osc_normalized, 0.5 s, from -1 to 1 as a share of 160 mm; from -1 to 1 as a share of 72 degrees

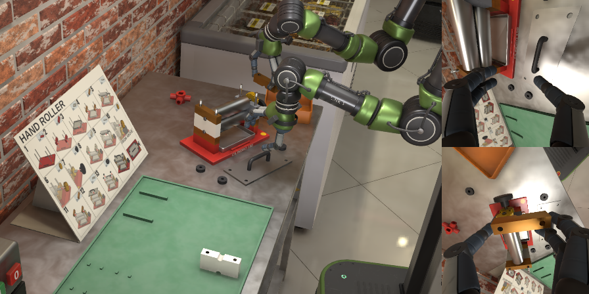R 534 -109 1039, 1 0 -100, -70 72 -1, 76, tips 0 -43 145, 12 59 146, -12 40 147. L 531 97 963, 47 -38 -80, -62 50 -60, 62, tips 0 40 145, 12 -39 147, -12 -39 146. Base. Camera 531 1581 1859, 6 -84 -54, -99 -11 7

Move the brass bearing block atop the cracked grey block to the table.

[-0.380, -0.019, -0.626, 0.000, 0.003, -0.101, 0.03, 0.000, 0.000, 0.000, 0.000, 0.000, 0.000, 0.000, 0.000, 0.000, 0.000, 0.000, 0.000, 0.000, 0.000, 0.000, 0.02, 0.000, 0.000, 0.000, 0.000, 0.000, 0.000, 0.000, 0.000, 0.000, 0.000, 0.000, 0.000]
